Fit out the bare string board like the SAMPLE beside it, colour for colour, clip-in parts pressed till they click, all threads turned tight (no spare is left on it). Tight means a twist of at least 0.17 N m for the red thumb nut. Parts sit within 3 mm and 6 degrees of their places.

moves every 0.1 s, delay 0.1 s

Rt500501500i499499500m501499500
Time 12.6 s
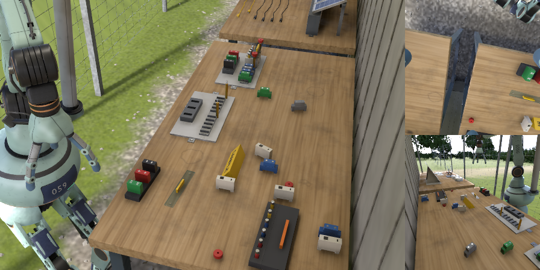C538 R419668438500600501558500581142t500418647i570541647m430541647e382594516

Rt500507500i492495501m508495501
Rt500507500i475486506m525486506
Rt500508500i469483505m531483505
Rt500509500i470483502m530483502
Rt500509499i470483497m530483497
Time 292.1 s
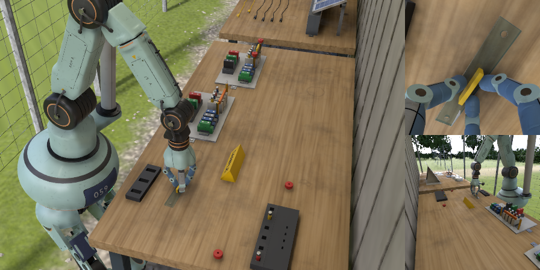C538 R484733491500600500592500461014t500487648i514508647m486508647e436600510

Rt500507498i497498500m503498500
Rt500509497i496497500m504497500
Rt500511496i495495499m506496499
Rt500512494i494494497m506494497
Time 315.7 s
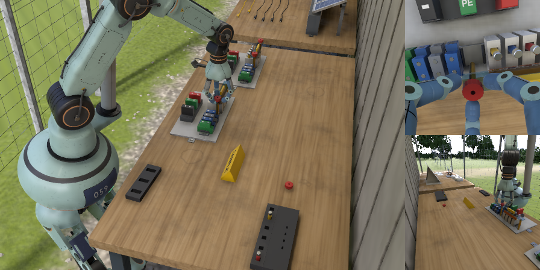C538 R515715583500600500561500579030t500477646i520512646m480512646e452608542

R500500500500444500500
R500500500500444500500
R500500500500443499500
R500500500499443499500
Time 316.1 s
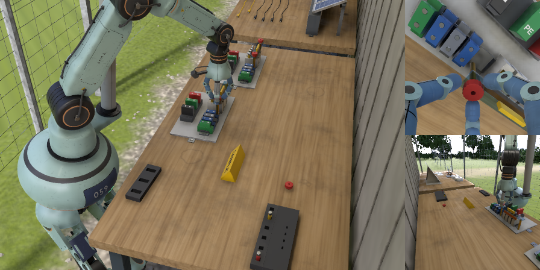C538 R515715583500600501491499600030t500477646i520512646m480512646e452608542

R500499500499443500500
R500499500499444500500
R500500500500444500500
R500500500500443500500
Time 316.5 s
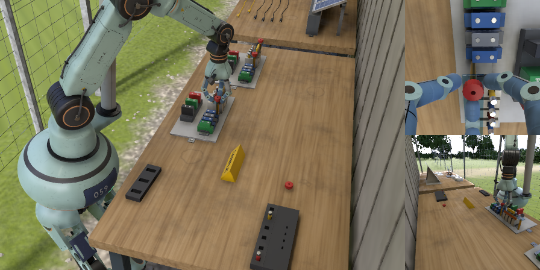C538 R515714583500600500419500559030t500477646i520512646m480512646e452608542

R500500500500443500500
R500500500500443499500
R500500500500447499500
R500500500499467500500
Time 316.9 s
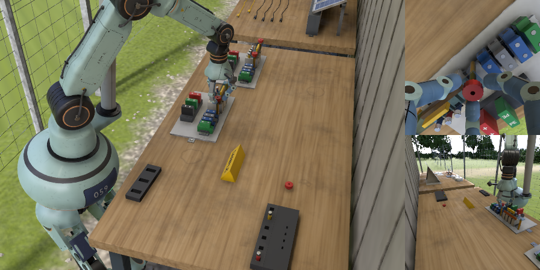C538 R515714583500600500404500474030t500477646i520512646m480512646e452608542

hold
R500500500500498500500
hold
hold
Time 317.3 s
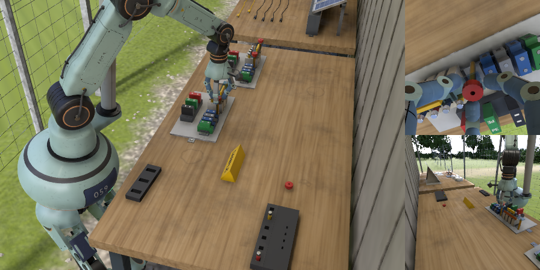C538 R515714583500600500405500469030t500477646i520512646m480512646e452608542

Rt500504500i496498500m504498500
hold
Rt500504500i496498500m504498500
Rt500505500i496498500m504497500
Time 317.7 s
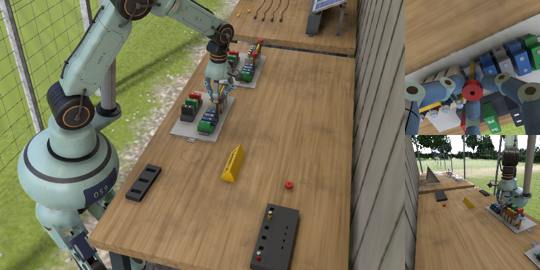C538 R515714583500600500405500469022t500481647i516510647m483510647e452608542

Ri496498500m499500500
Rt500502499i498499499m503498499
Rt500506496i492495495m509494495
Rt500509495i489493493m513492493
Ri489494494m512493494
hold
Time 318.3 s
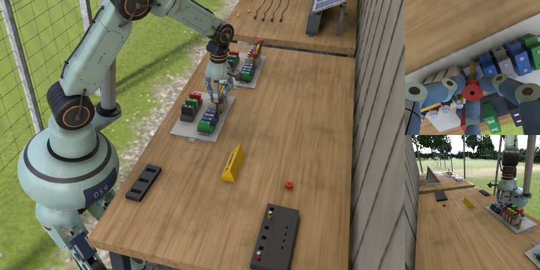C538 R515715583500600500405500469020t500482646i515509646m484509646e452608542

hold
R500499500500523500500
R500500500500546500500
R500500500501554500500m512493494
R500500500501554500500t500510496i487493494m513492493
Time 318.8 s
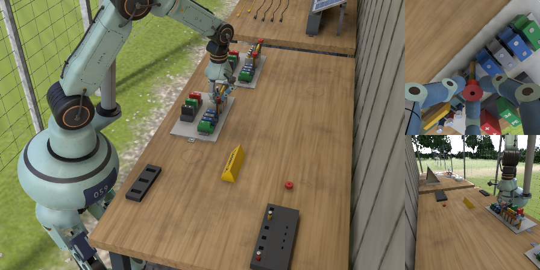C538 R515715583500600500403500523019t500483646i515509646m484510646e452608542

R500500500500554500500t500511495i486492492m515491492
R500500500500554500500t500512495i485492492m515490492
R500500500500554500500
R500500500501555501500
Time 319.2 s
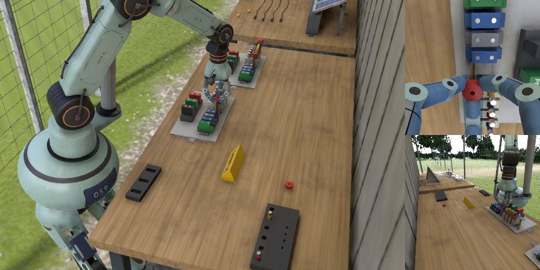C538 R515715583500600500450500587019t500483646i515509646m485510646e452608542

R500500501501554501500
R500500500500554500500
R500500500500554500500
R500500500501555500500
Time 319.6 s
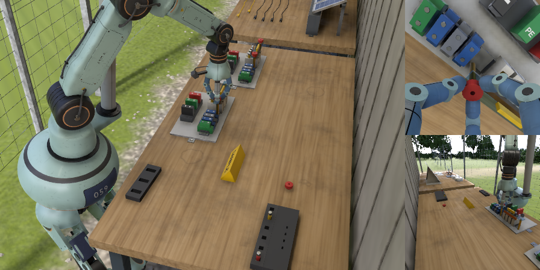C538 R514715583500600500528500596019t500483646i515508646m485509646e452608542

R501500500501555500500
R500500500500554500500
R500500500500554500500
R500500500501555500500
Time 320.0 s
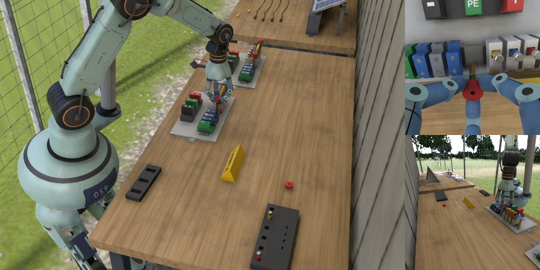C538 R514715583500600500590500544019t500483646i515508646m485509646e452608542

R500500500501554500500
R500500500501554500500
R500500500500554500500
R500500500500554500500
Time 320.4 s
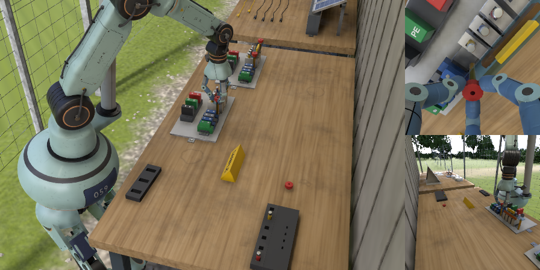C538 R515715583500600499589500455019t500483646i515508646m485509646e452608542

R500500500501554500500
R500500500501555500500
R500500500501554500500
R500500500500554500500
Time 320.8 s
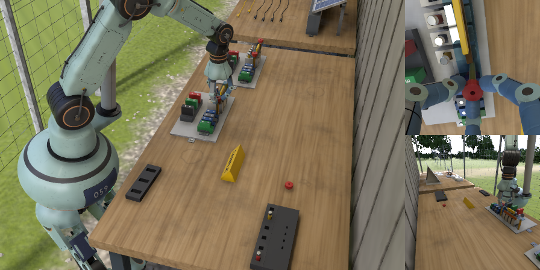C538 R515715583500600500529500404019t500483646i515508646m485509646e452608542

R499500500500554500500i484493491
R499500500501555500500
R499500500501554500500
R499500500500550501500
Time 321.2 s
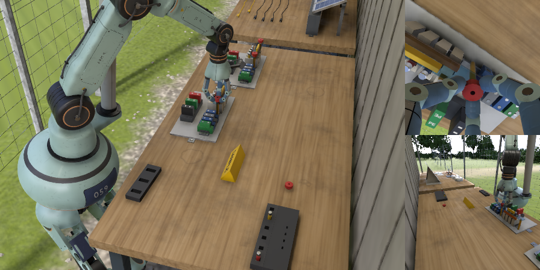C538 R515715583500600500450500413019t500483646i515509646m485509646e452608542

R499500500500532501500
R499500500500512500500
hold
hold
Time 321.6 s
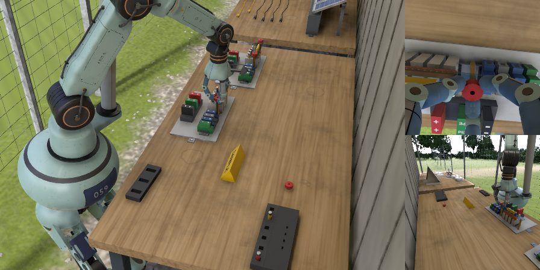C538 R515715583500600500434500425019t500483646i515509646m485509646e452608542

R499500500500496500500t500509496i488495494m511492494
R499500500500492500500t500503498i496498498m504497498
R499500500500488500500t500499500i501500500m499501500
R499500501500481500500t500497500i503501500m498502500
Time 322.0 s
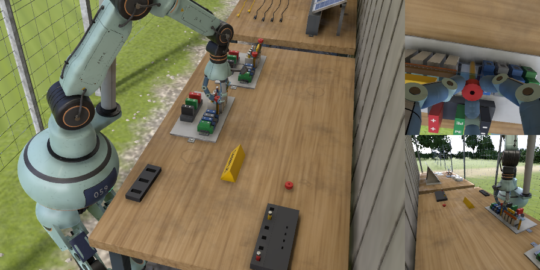C538 R515715583500600500442500418021t500481646i516509646m484509646e452608542

R500500501500465500500t500496500i503502500m497503500
R500500500499451500500t500497500
R500500500499445500500
R500500500500443500500t500499500i501500500
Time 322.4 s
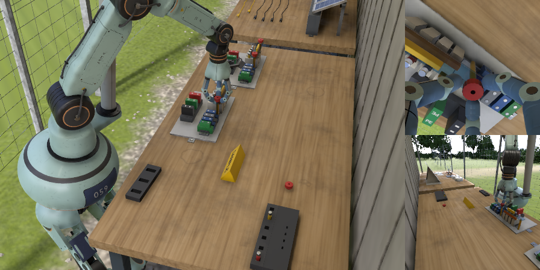C538 R514715583500600500514500401028t500478646i519511646m481512646e452608542

R500500500500443500500m499500500
R500500500500443500500i501500500
R500500500500443500500i501501500
R500500500500444500500m499500500
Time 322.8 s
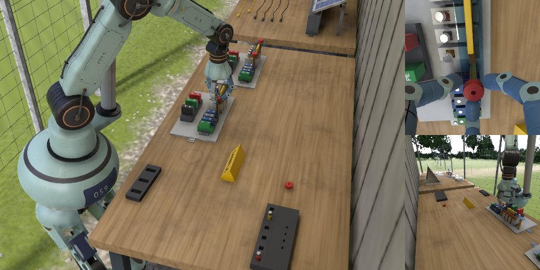C538 R514715583500600500578500438029t500477646i520511646m480511646e452608542

R500500500500444499500
R500500500499443499500
R500500500499443500500
R500500500499443500500
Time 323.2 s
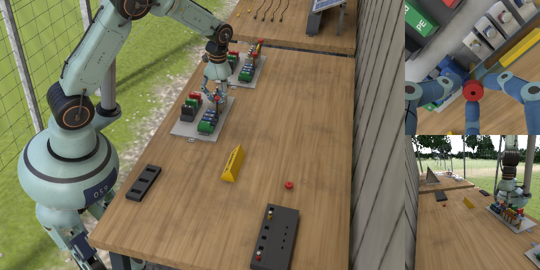C538 R514715583500600500596500528030t500477646i520512646m480512646e452608542

R501500500500443500500
R500499500500443500500
R500500500499444500500
R500500500499444500500
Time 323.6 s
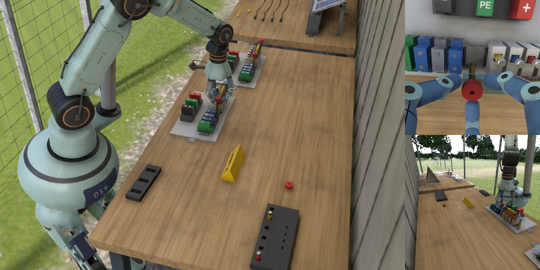C538 R514715583500600500542500591030t500477646i520512646m480512646e452608542

R500500500500444500500
R500500500500443500500
R500500500499443500500
R500500500499444500500
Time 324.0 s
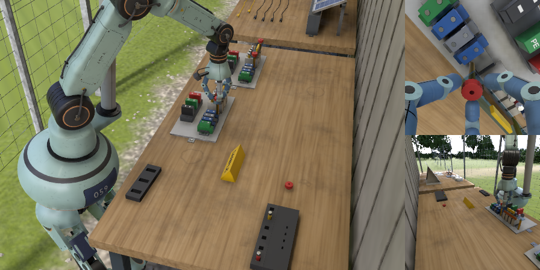C538 R514715583500600500469500595030t500477646i520512646m480512646e452608542

R500500500500443500500
R500500500500443500500
R500500500500443499500
R500500500500443499500
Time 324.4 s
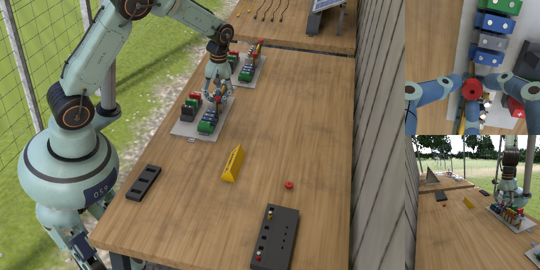C538 R515715583500600500408500539030t500477646i520512646m480512646e452608542

R500499500500444500500
R500499500499448500500
R500500500499467500500
R499500500500488500500
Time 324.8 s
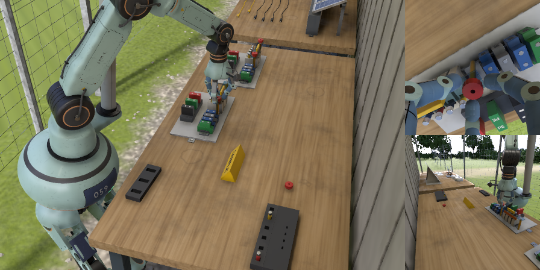C538 R515714583500600500404500471030t500477646i520512646m480512646e452608542

hold
hold
Rt500505500i497498500m504498500
hold
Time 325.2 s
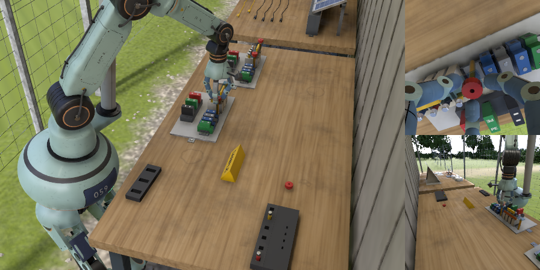C538 R514714583500600500405500469027t500479647i519511646m481511646e452608542

Rt500505500i497498500m504498500
Rt500499500i496498500m504498500
Rt500499500i496498500m504498500
R500501500i501500500m504498500
Rt500506498i495497497m505497497
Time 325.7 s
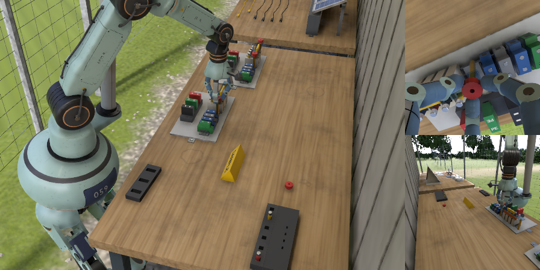C538 R514714583500600500405500469022t500480647i517510646m485509647e452608542

Rt500511496i489493494m511494494
Ri488493494
Rm510494494
Ri489494495
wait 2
R500500500500523500500
R500500500500546500500
R500500500500554500500t500509496i488494494m511493494
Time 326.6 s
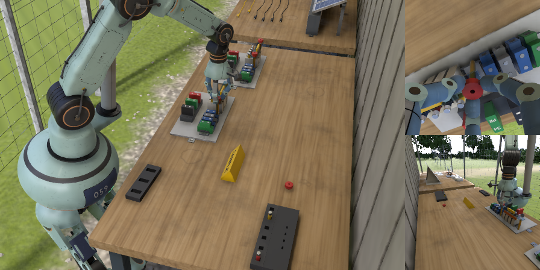C538 R514715583500600500400500492020t500482646i516509646m486509646e452608542

R500500499501554500500t500511495i486493493m512492493
R500500499501554500500t500512494i485492492m514491492
R500500500500554500500t500513494i485492492m515491492
R500500500500555501500
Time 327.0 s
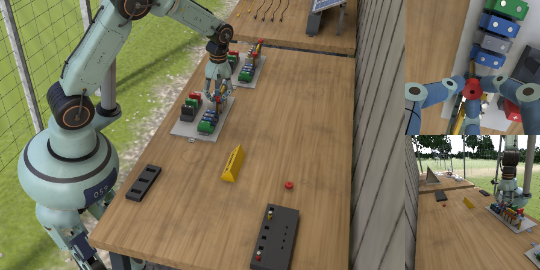C538 R515715583500600500425500567019t500482646i515510646m485508646e452608542

R499500500501554501500
R499500500501555500500
R499500500500554500500
R499500500500554500500
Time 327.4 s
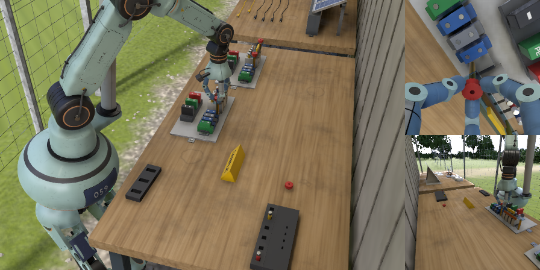C538 R515715583500600500498500600019t500482646i515510646m485508646e452608542

R500500500501554500500m517492491
R499500500501555500500
R499500500501555501500
R500500501500555501500
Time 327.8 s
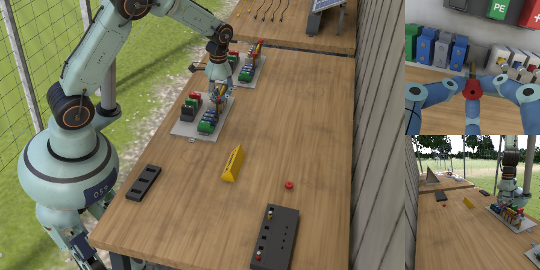C538 R514715583501600500571500570019t500483646i515510646m485509646e452608542

R500500501500554500500
R499500501501555500500
R500500500501555500500
R500500500500554500500m515491492
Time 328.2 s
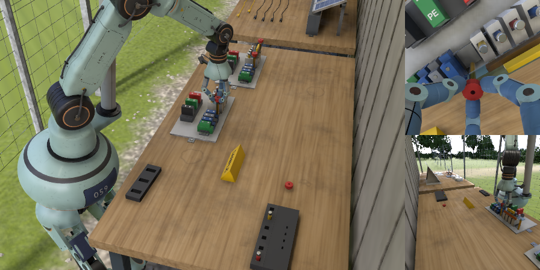C538 R514715583500600500599500486019t500483646i515510646m485509646e452608542

R500500501500555500500m516491491
R500500501501554500500
R500500500501554500500
R500500500501554500500
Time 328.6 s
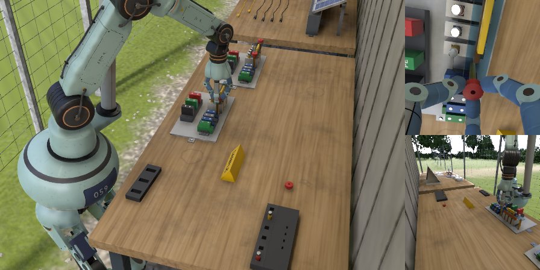C538 R514715583500600500565500424019t500483646i515510646m485509646e452608542

R500500500500554500500
R500500500500555500500
R500500500500555500500
R500500500501554500500
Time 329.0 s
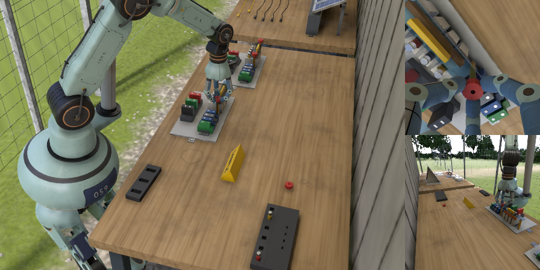C538 R514715583500600500489500401019t500483646i515510646m486509646e452608542

R500500500501550500500
R500500500500532500500
R500500500500512500500
Rt499510495i487493493m513493493
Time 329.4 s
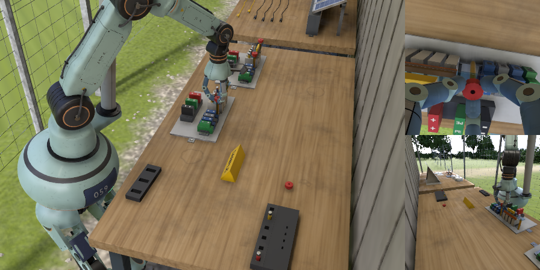C538 R514715583500600500436500423019t500483646i515510646m486509646e452608542

Rt499508497i489494495m511494495
Rt500506497i492496496m508496496
R500500500500497500500t500502499i497498499m503498499
R500500500500493500500t500499500i501500500m499500500
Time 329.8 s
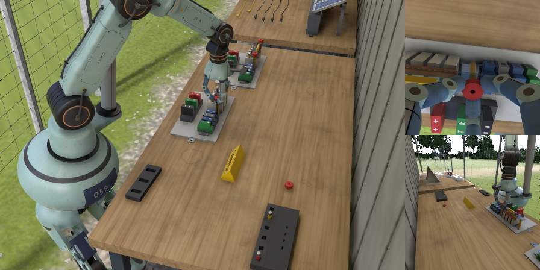C538 R514715583500600500437500423020t500482646i516510646m485509646e452608542

R500500500500488500500t500497500i502501500m498502500
R500501500500481500500t500497500i503502500m497502500
R500501500499466500500
R500500500499452500500t500498500i501500500m498501500
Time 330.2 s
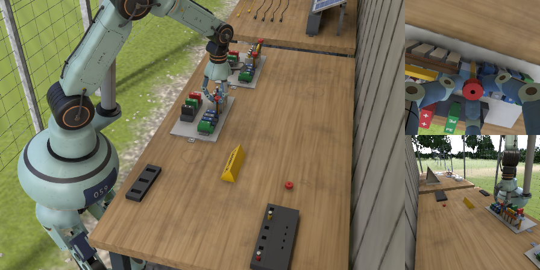C538 R514715583500600500464500407027t500479646i518512646m482511646e452608542

R500499500500445500500i501500500m498501500
R500500500500444500500i501500500
R500500500500444500500t500499500
R500500500500443500500i501500500m499500500
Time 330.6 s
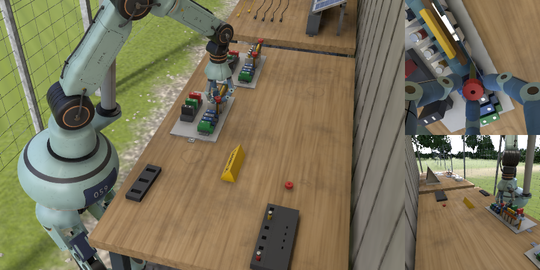C538 R514715583500600500554500416030t500477646i519512646m481512646e452608542

R500500500500443500500
R500500500500444499500
R500500500500444499500
R500500500499443500500
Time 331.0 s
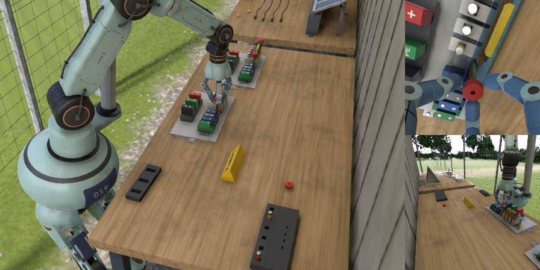C538 R514715583500600500599500486030t500477646i520512646m480512646e452608542

R500500500499443500500
R500500500500444500500
R500500500500443500500
R500500500499443500500
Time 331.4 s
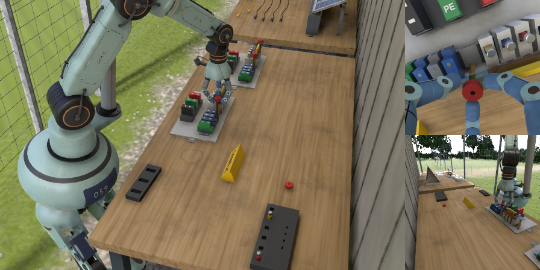C538 R514715583500600500576500565030t500477646i520512646m480512646e452608542

R500500500499444500500
R500500500500443500500
R500500500500443500500
R500500500500444499500
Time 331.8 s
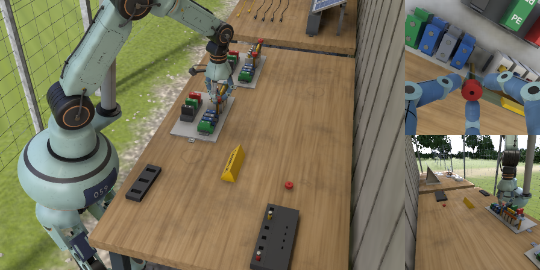C538 R514715583500600500511500599030t500477646i520512646m480512646e452608542

R500500500499444499500
R500500500499444500500
R500500500500444500500
R500500500500443500500
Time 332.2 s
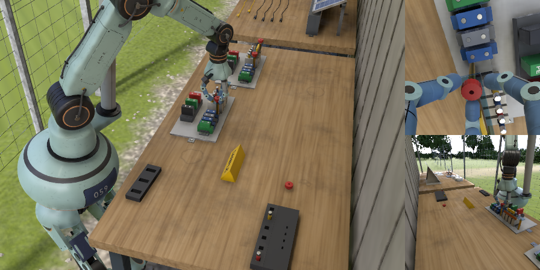C538 R514715583500600500433500574030t500477646i520512646m480512646e452608542

R500500500499443500500
R500500500499444499500
R500500500500443500500
R500500500500447500500
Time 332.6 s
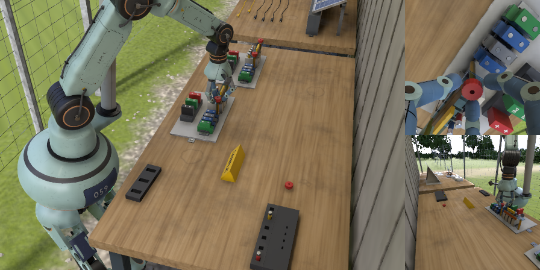C538 R514715583500600500400500499030t500477646i520512646m480512646e452608542

R500500500500467500500
R500500500500488500500
hold
hold
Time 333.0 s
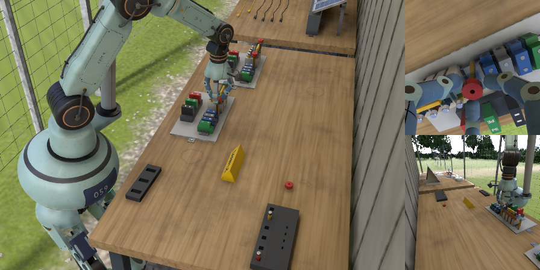C538 R514715583500600500405500469030t500477646i520512646m480512646e452608542

Rt500505500i496498500m504498500
hold
Rt500505500i496498500m504498500
Rt500500501i496497500m504497500
Rt500499500i500499500m504497500
Rt500504498i497498498m503498498
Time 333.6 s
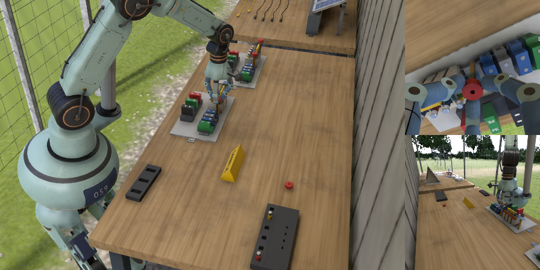C538 R514715583500600500405500469023t500480647i517510647m484509647e452608542

Rt500510496i491495495m509495495
Rt500511496i488493494m511494494
Rt500510496
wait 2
R500500500500523500500
R500500500500545500500
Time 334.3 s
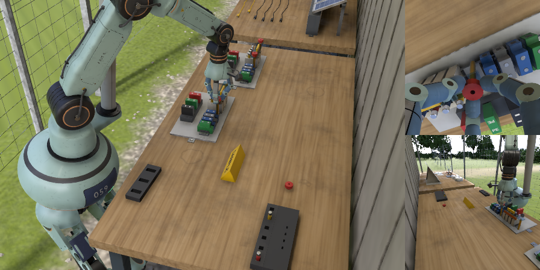C538 R515715583500600500401500483020t500482646i516509646m485509646e452608542

R499500500500553500500i488493494m511493494
R499500500500554500500t500511495i486493493m513492493
R500500500501554500500t500513494i485492492m514491492
R500500500501555500500m515491491
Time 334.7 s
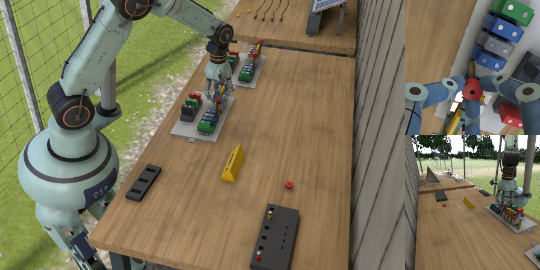C538 R515715583500600500419500559019t500482646i515509646m485509646e452608542

R499500500500555500500i485491492
R499500500500554501500
R500500500501555501500
R500500500501555500500
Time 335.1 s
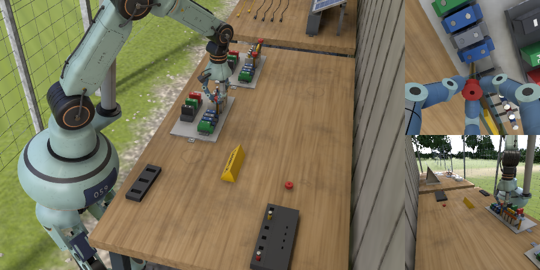C538 R515715583500600500488500599019t500482646i515509646m485508646e452608542

R499500500500555500500
R499500500500554500500
R500500500501554500500
R500500500501554500500
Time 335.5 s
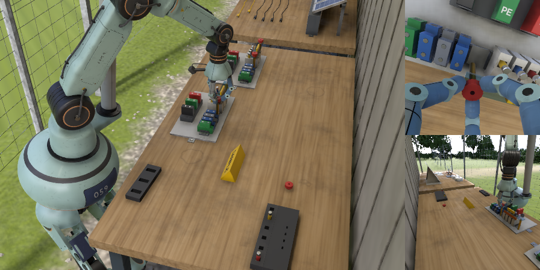C538 R515715583500600500564500577019t500483646i515509646m485509646e452608542

R500500500501555501500
R499500500501555501500
R499500500500554500500
R500500501500554500500
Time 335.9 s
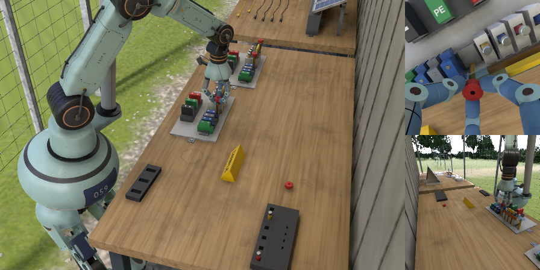C538 R514715583500600500600500506019t500483646i515509646m485509646e452608542

R500500501500555500500
R500500500501554500500
R500500500501554500500
R500500500500554500500
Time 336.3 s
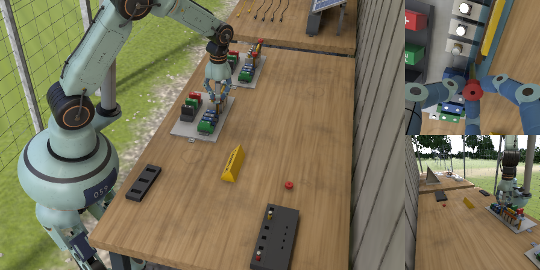C538 R514715583500600500565500424019t500483646i515509646m485509646e452608542

R500500500500554500500
R500500500500555500500
R500500500501555500500
R500500500501555500500
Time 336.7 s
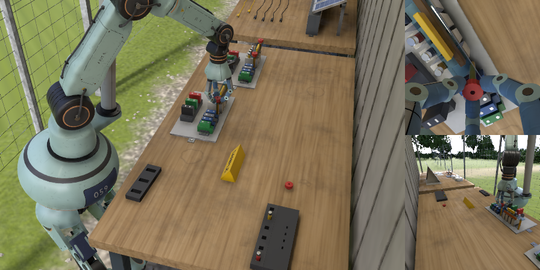C538 R514715583500600500499500400019t500483646i515509646m485509646e452608542

R500500500500554500500
R500500500500550500500
R500500500500532500500
R500500500500512500500
